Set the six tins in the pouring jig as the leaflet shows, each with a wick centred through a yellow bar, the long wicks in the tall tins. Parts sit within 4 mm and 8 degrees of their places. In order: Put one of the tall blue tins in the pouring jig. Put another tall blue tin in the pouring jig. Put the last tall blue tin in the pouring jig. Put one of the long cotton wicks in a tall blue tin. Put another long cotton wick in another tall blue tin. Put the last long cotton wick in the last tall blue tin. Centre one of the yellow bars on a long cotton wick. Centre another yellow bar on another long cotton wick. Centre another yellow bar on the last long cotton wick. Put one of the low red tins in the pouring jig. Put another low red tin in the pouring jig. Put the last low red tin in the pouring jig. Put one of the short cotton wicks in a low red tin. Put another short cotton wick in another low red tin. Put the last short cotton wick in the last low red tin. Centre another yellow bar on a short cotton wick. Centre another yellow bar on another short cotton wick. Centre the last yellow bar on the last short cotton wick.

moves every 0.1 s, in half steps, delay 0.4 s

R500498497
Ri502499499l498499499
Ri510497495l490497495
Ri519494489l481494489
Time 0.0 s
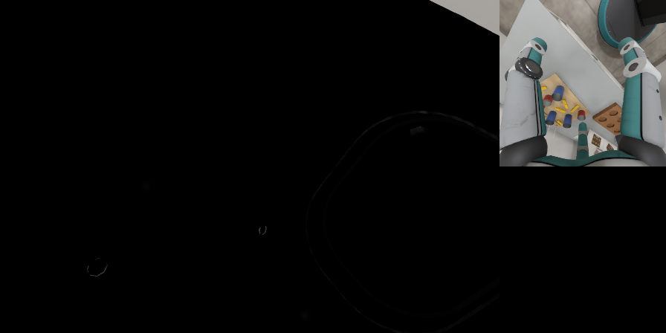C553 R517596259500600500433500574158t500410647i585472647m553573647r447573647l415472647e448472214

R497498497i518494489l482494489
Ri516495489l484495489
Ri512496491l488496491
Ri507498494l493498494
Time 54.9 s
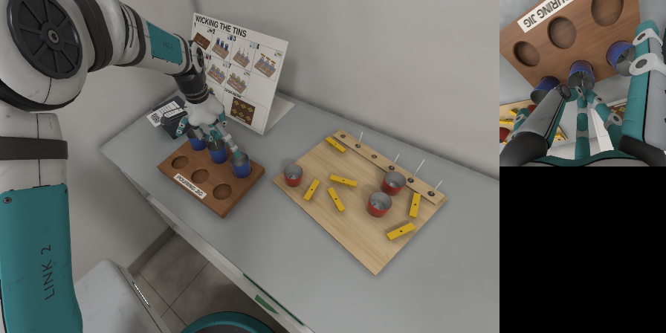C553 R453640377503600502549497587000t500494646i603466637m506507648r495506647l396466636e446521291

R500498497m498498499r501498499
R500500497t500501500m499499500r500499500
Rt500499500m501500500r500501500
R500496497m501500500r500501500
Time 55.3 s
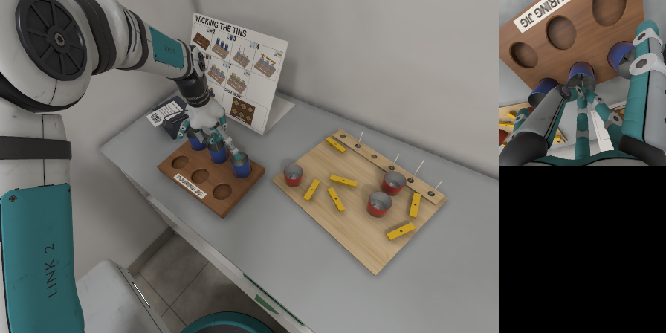C553 R453641377503600502549497587000t500494646i603466637m506507648r495506647l396466636e446521291

Rt500499500m501501500r499501500
R500494497t500498500r499501500
Rt500497500m502503499r498503500
R500490497t500493500i503499498m503505499r496506500l497499498
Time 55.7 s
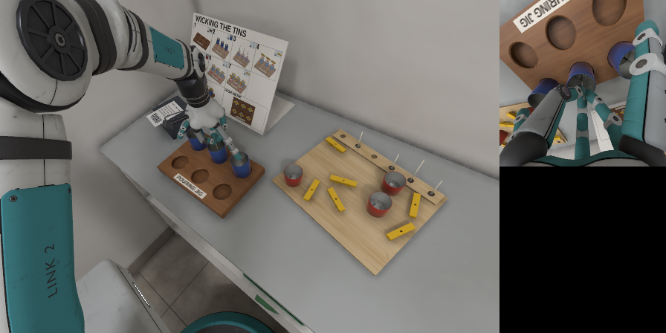C553 R453641377503600502549497587002t500493646i603466637m507508648r494507647l396466636e446521291

R503474497t500492500i506498495m503506499l494498496
R513456494i507498494l493498495
R545460485i506498495m501502500l495498495
R580474477l497499497
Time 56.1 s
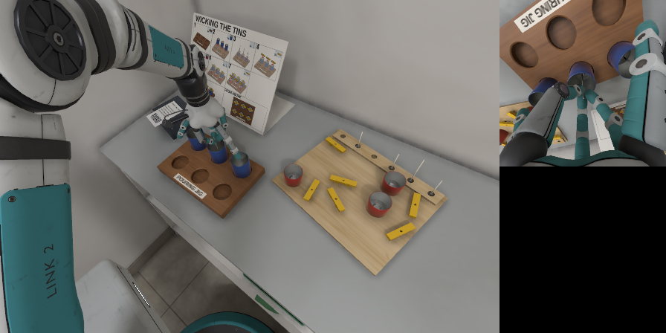C553 R453641377503600502549497587008t500489646i604466637m508510647r492509647l396466636e446521291

R600486473r500501500l498499498
R606490473500502500500i501500499l498499498
R607496472l496499496
R606496471500502497500l498499498
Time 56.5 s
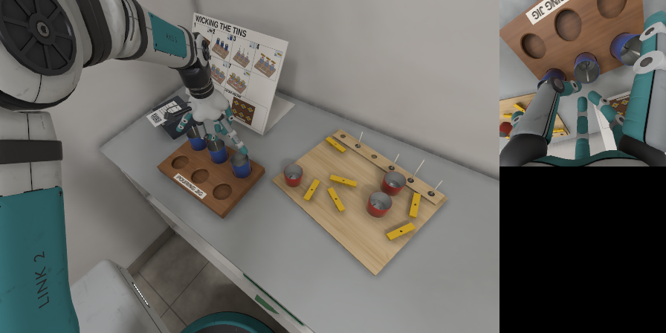C553 R462634374503600502549497587018t500483646i612464630m510514647r490513647l390464632e450517287

R606496471500502497500l497499497
R606496471
R607498472500502500500l498500498
R607496472502502499500
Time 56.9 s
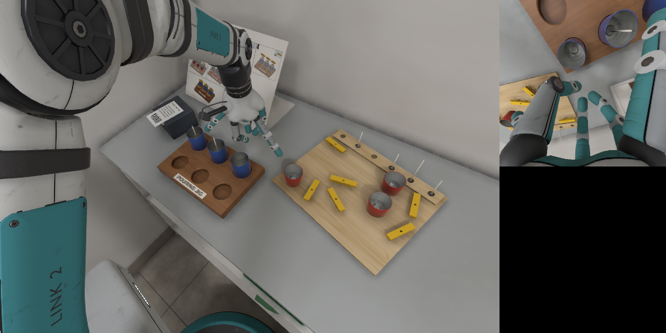C553 R486633369503600502550496587018t500483646i612464630m510514647r490514647l389464631e459516284

R609496471502502499500l498499498
R606496471
R606498471500502497500
R607496472500504497500l499500499
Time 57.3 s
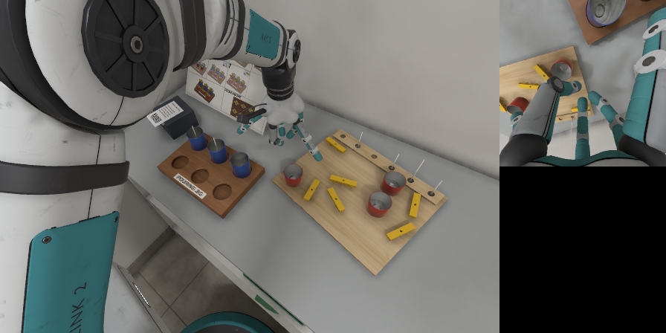C553 R509632364503600503551496586018t500483646i613464629m510514647r490514647l389464631e469518282

R607496472
R607496472
R606498471502502499500
R606498471
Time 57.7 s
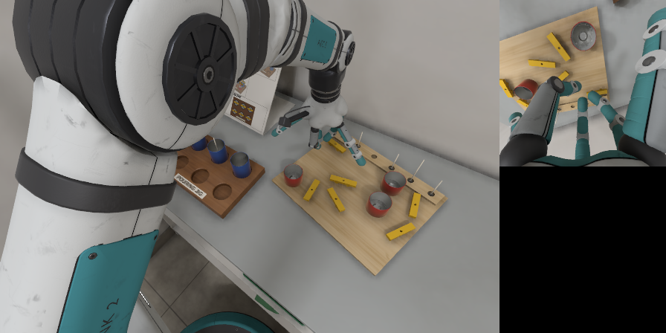C553 R533632358504600503552496585018t500483646i613464629m510514647r490514647l387463629e480522281

R607496472502502499500
R606498471
R602502472500502497500
R593504474
